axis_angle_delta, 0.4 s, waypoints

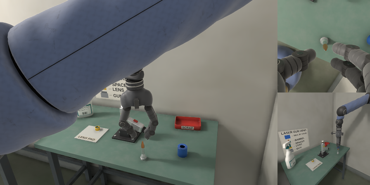R 474 -519 123, 1 -4 -100, -9 -100 4, 27, tips 0 -26 177, 15 24 178, -15 24 178. Base. Camera -152 -473 525, 93 -7 -36, -10 -99 -6

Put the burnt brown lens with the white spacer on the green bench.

position: 6.3 1.9 5.8; rotation: 0.16 0.99 -0.04 0.5; gripper: 2.8; thumb: 0.0 0.0 0.0; index: 0.0 0.0 0.0; middle: 0.0 0.0 0.0
base: 0.0 0.0 0.0
